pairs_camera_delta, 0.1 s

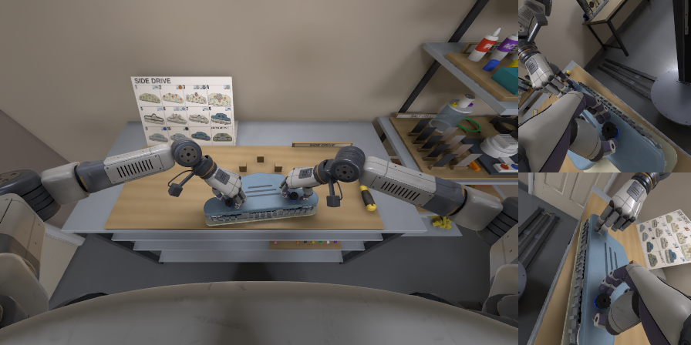R 121 80 642, 2 59 81, -95 -24 20, 35, tips 15 22 124, 23 72 125, 6 71 125, -10 41 63, -22 40 57. L -97 95 629, 0 58 81, -95 -25 17, 34, tips 15 -22 125, 24 -72 126, 7 -71 125, -10 -41 64, -22 -40 57. Base. Head 0 54. Camera 675, 0 -58 -81

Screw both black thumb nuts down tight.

R: position x=-1 y=-1 z=+0 rotation rx=-0.5 ry=-15.2 rz=-20.5 grip=-1 thumb thumb_x=+0 thumb_y=+0 thumb_z=+0 index index_x=-1 index_y=+0 index_z=+0 middle middle_x=+0 middle_y=+0 middle_z=+0 ring ring_x=+0 ring_y=+0 ring_z=+1 little little_x=+0 little_y=+0 little_z=+0 | L: position x=+0 y=+1 z=-1 rotation rx=+0.0 ry=-14.1 rz=-20.6 grip=-1 thumb thumb_x=+0 thumb_y=+0 thumb_z=+0 index index_x=+0 index_y=+0 index_z=+0 middle middle_x=+0 middle_y=+0 middle_z=+0 ring ring_x=+0 ring_y=+0 ring_z=+1 little little_x=+0 little_y=+0 little_z=+0 | base forward=+0 left=+0 turn_left=+0.0 | head pan=-0.1 tilt=+0.0
